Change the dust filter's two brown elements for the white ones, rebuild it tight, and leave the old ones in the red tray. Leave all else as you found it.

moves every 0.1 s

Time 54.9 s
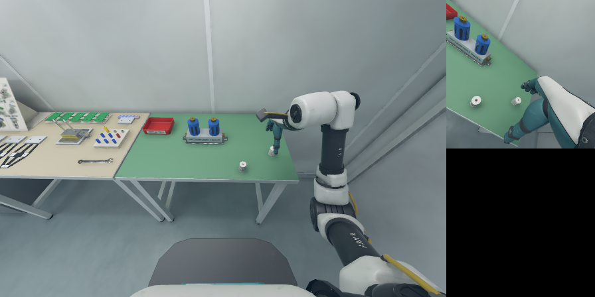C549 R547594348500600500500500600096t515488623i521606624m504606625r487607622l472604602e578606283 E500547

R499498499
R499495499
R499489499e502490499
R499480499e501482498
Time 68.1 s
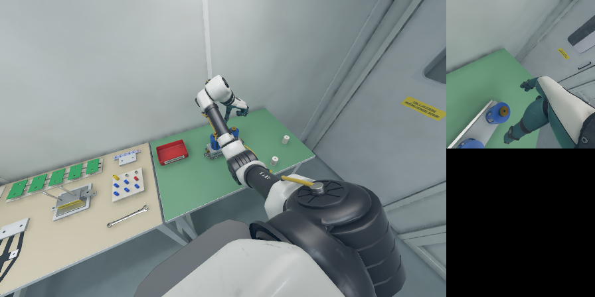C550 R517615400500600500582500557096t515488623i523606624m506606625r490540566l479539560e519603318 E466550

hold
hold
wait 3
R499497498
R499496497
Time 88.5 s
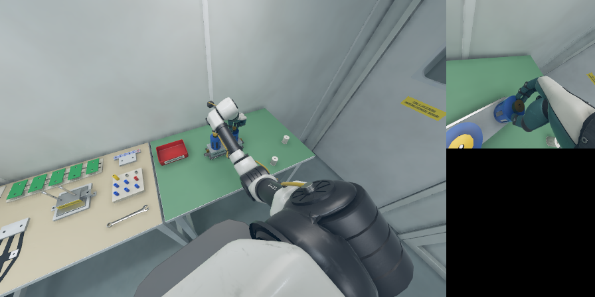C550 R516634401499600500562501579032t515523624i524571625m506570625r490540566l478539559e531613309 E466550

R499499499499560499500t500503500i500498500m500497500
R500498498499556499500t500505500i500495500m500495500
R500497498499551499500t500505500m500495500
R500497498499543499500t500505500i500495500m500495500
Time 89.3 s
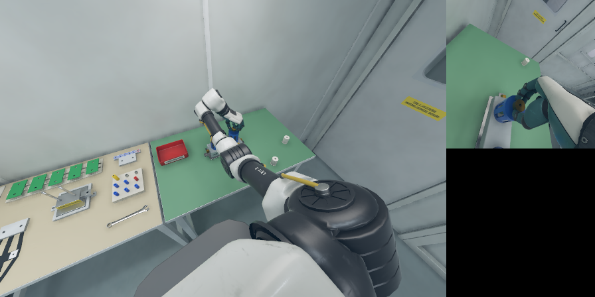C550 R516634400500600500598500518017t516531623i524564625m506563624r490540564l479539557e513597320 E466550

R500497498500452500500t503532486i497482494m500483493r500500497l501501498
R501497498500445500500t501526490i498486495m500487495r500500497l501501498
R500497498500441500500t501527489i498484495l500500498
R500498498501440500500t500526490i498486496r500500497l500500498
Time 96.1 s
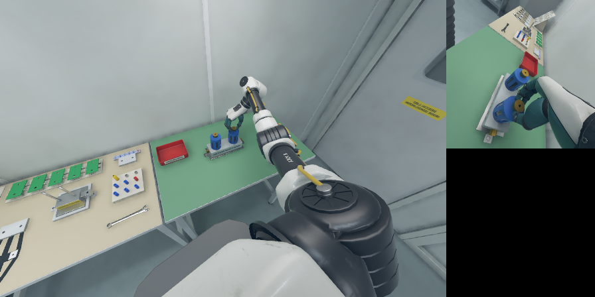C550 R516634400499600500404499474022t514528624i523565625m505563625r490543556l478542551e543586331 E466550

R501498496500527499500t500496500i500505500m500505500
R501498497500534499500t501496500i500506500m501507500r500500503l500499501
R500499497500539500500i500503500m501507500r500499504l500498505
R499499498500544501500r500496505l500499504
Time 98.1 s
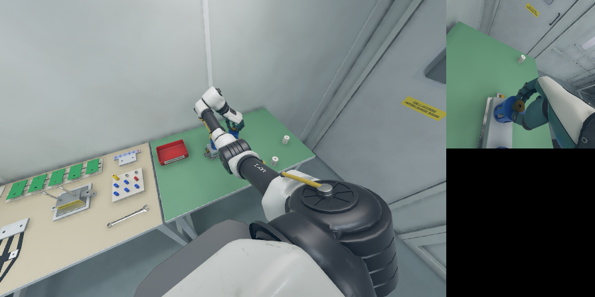C550 R517634401500600500600500500023t515527624i523566625m506565626r490540566l479539559e512594323 E466550

R500498497500486500500t500499500i500497500
R500498498500467500500t500505499i500499500m500496499
R500498498500455500500t502523492i499491497m499487494r500500498l500500498
R500498498500448500500t504538483i498483494m499481491r500500497
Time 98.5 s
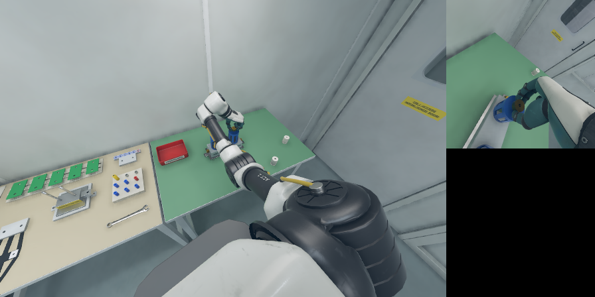C550 R516634400500600499589501546019t516530624i523565625m506563625r490540565l478539558e517604316 E466550

R500498499501443500500t504538482i498481493m499481491l501500497
R500498499501440500500t503533485i498483494m500484493r500500497
R499497499501440500500t503533485r500500497l501501498
R499498499500440500500t503532486r500500497l501500498
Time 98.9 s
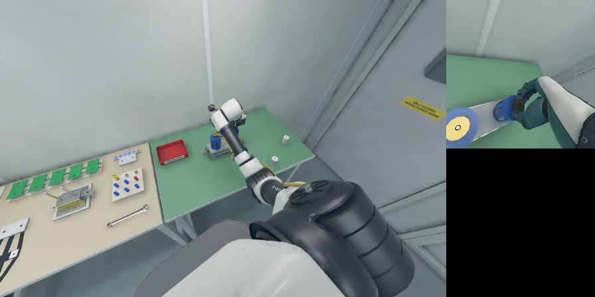C550 R516634401501600500523500597018t516531624i524565625m507563625r490540561l479540556e536614308 E466550

R499498499500440501500t502528489i497486496m499486494r500500497l500500498
R498498498500441501500t501520493i498490497m499490496l500500498
R498498498500443501500t500516495i498492498m499492497r500501497l500500498
R499498498499447501500t500515496i499492498m500492497l500501498
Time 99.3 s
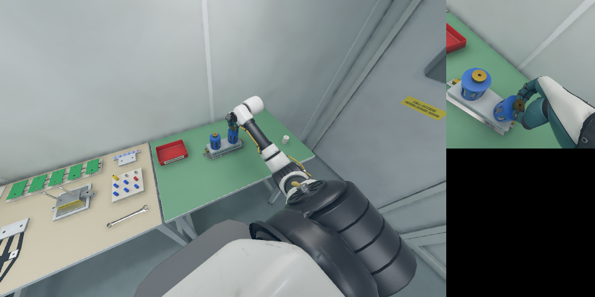C550 R516634400501600500444500583019t515530624i523565625m506563625r491541558l479540553e558609309 E466550

R499498497499450501500t500513496m500493497l500501498
R499498497500452501500t501515496m500492497r499501499
R499498497499453501500t501516495r499501499l500501499
R500498498499454500500t502518494i499491497m500490496
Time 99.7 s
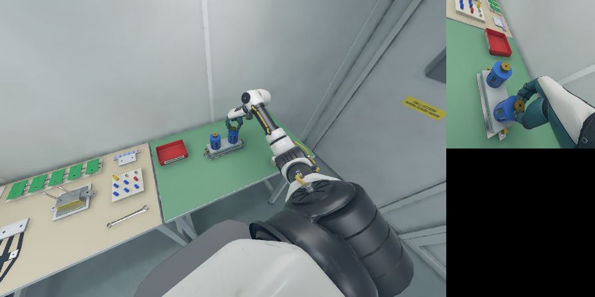C550 R516634400500600500404500528019t514530624i523565625m506563625r490542557l478541551e560599318 E466550

R500498497499458500500t502519494r500501499
R500498497499462500500i499490497
R500498497500466500500t502516495i499492498m500492497
R500498496500475500500t501508498i499496499m500496499
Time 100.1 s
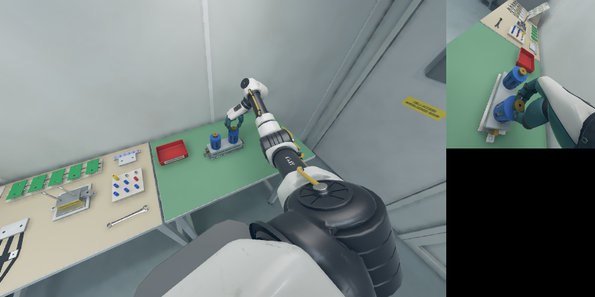C550 R516634401500600501403500476019t514530624i524565625m506563625r490542556l478542551e546589329 E466550

Rt500499500i499500500m500501500
R500498496499507499500t500498500i500503500m500503500
R501498497499523499500t500497500i500505500m500505500
R501498497500533500500t501496500i501506500m500507500r500498502l500499502
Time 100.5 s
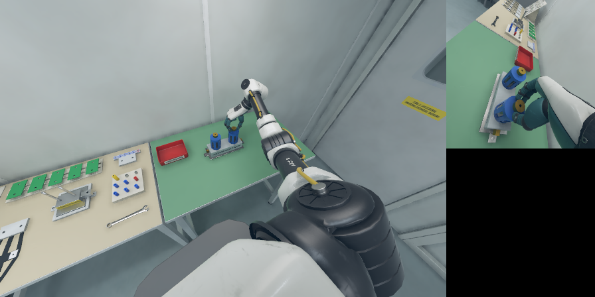C550 R517634400500600500400500491026t514526624i523568625m506567625r490542556l478542551e547590328 E466550

R500498497500537500500t501496500i500502500m500505500r500499504l500499503
R499498498500542500500m501502500l501497504
R498498499500545500500t500499500r500499506l501499505
R498499498501547500500i501500500r500499505
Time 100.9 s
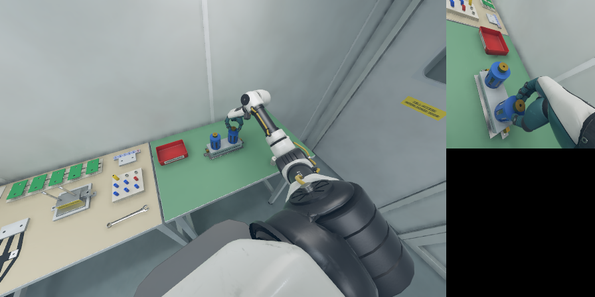C550 R516634400501600499413501550032t515523624i523570625m506570625r490540562l479539556e561600318 E466550

R498499498501548500500r500499505l500500503
R498499498501549501500i500501500r500500502
R499498499500552500500r500500502l500500502
R499499499500556500500
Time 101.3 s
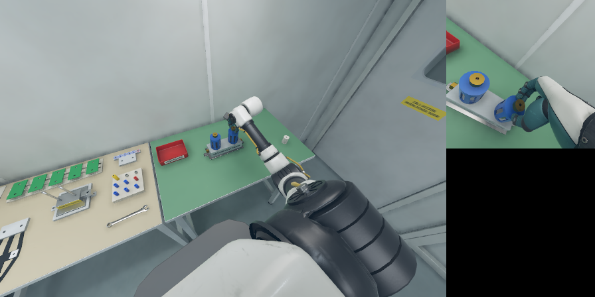C550 R516634400499600500468500595032t515523624i524570625m507570625r490540566l479539559e558610309 E466550

R499499500500558499500
R499499500499560499500
R498499499499561499500
R498499499499560499500
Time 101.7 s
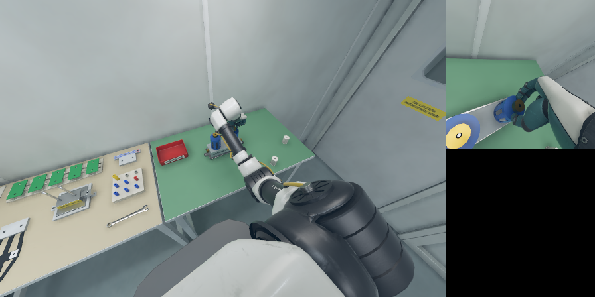C550 R516634401498600500551501586032t515523624i523570625m507570625r490540566l479539560e534614308 E466550

R499499499499560498500
R500498499499559498500t500505500i500496500m500495500
R499498498499554499500
R499497498499550499500t500505500i500496500m500494500
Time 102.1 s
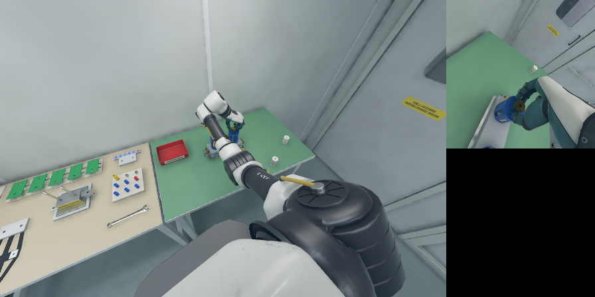C550 R516634401499600500597501523025t514527624i523567625m507566626r490540566l479539560e517603317 E466550

R500497498499537499500t500504500i500496500m500496500
R500497498500519499500t501500500i500499501m500499500
Rt502519494i499493498m499490496r500500498l500500499
Rt505536484i498484494m499482491r500500497l501500497
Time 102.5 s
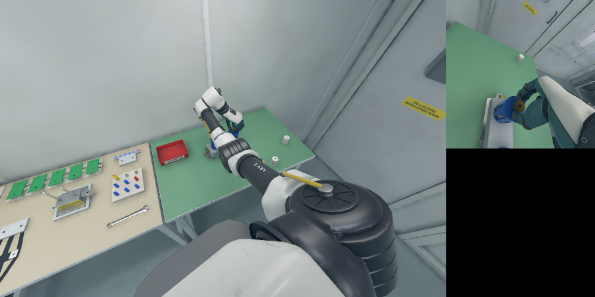C550 R516634401500600500600500498020t515529624i523564625m506564625r490540565l478539559e512593323 E466550

Rt505541480i498481492m499480489r500500497
Rt504534484i498486494m499483491r500500497l501501497
R500497498500499500500t503533486i497486495m498482492r500500497
R500497498500495500500t502526490i498490497m498486494r500500497l500500498
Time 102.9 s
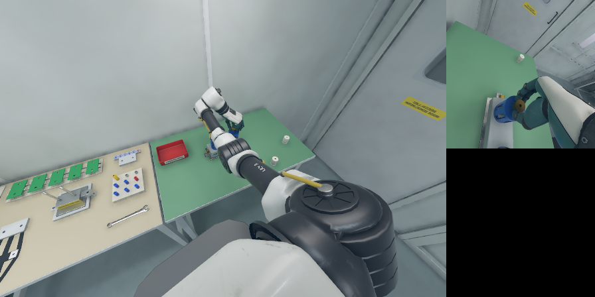C550 R516634401500600500600500499018t515530624i523563625m506564625r490540561l479540556e512593323 E466550

R500497498500480500500t502523492i499491497m499487495r500500497l500500498
R500497497500464501500t501522492m500488495l500500498
R500497497500453501500t500515496i499494499m500491497r500501497l500501498
R500497498500446500500t499513497i499495499l500501498
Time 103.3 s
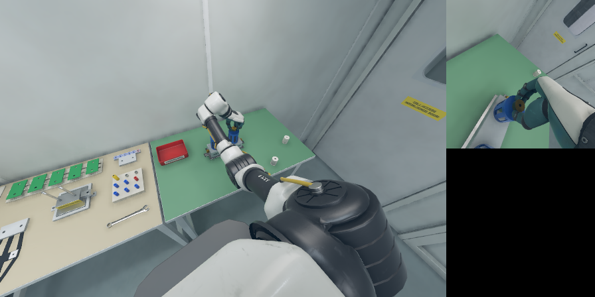C550 R516634400499600499587501550019t516530624i524564625m507564626r490540558l479541553e518605315 E466550

R500497498501442500500t499516495i499494498m499490496l500501498
R500498498501441500500i499493498r499501499
R500498498501439500500
R500498498500440500500t499518494i498492498m500489496r500501499
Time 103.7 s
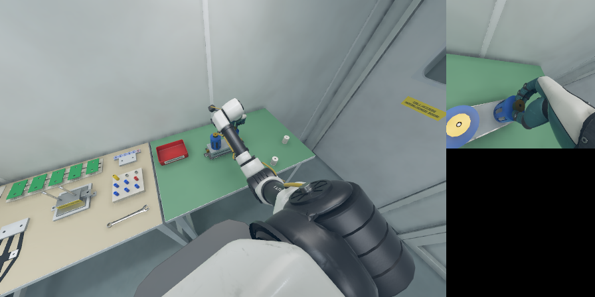C550 R516634400500600500519500598019t516530624i524564625m506564626r490541557l478541551e537615307 E466550

R500498498500441501500t499521493i498491497m500488495r500501499
R500497498500441501500i498490497m500487495
R500497498500444501500i499490497r500501499
R500497498500447501500
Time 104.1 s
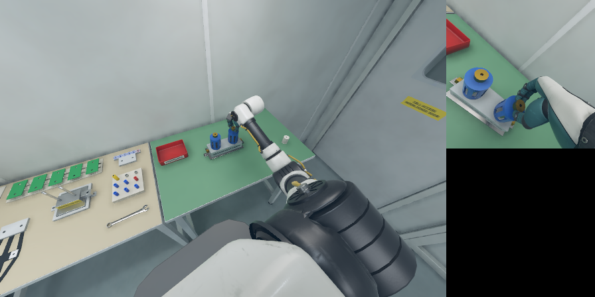C550 R516634400501600500441501581019t514530624i524564625m507565626r490542556l478541551e559608310 E466550

R500498498499451501500
R500498498499452501500t501519493i499492497
R500497499499452501500t501518494i499493498m499488495
R501497499499454501500t501517494
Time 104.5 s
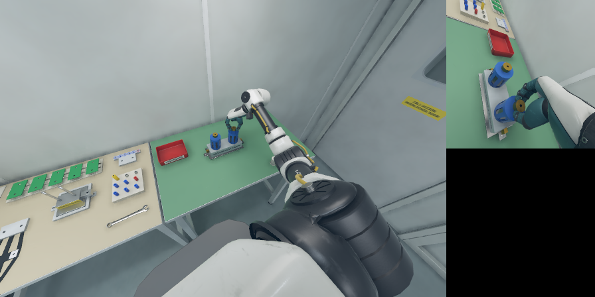C550 R516634400501600500403501525019t513530624i524563625m506565626r490543556l478541551e559599319 E466550

R500497499499459501500t502519494m499487494
R500498498500464501500
R500497498500466501500t502521493i498492497m499486494
R500496498500476500500t502523492i498491497m499485494
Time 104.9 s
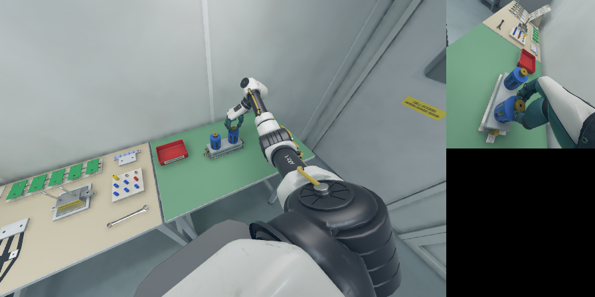C550 R516634400499600499403499474019t514530624i524563625m506564626r490543556l478541551e545588330 E466550

R499494497t501519494i499493498m500487495
Rt502520493i499492498m500487494
hold
hold
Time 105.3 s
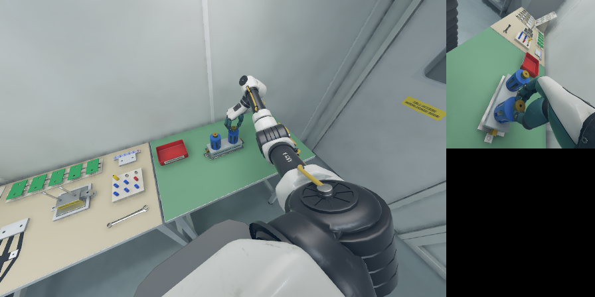C550 R516633400500600500405500470019t514530624i524563625m506564625r490543556l478541551e542586332 E466550

Ri499493498
Rt501519494m500488495
hold
hold
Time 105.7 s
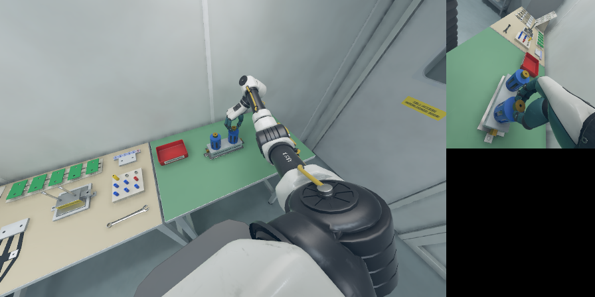C550 R516633400500600500405500470019t514530624i524563625m507564625r490543556l478541551e542586332 E466550

Ri498494498
R500497497t502518494
hold
Ri499494498
